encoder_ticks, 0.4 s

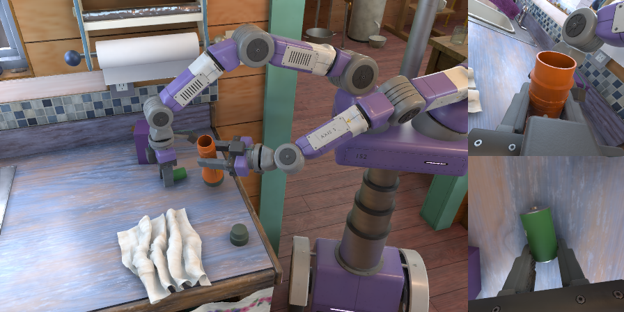R joints 61 46 -4 63 -7 54 -4, 278 -682 924, 0 0 -100, 83 56 0, 32. L joints -50 96 11 43 -83 -35 68, 320 -550 1059, -12 -98 -13, -93 6 37, 43. Torso joints 310. Camera 1142 -346 1676, -79 -12 -59, -16 99 0
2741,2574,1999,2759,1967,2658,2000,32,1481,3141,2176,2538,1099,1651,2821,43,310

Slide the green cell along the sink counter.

2742,2574,1999,2761,1967,2657,1998,0,1482,3152,2178,2541,1149,1673,2562,33,310
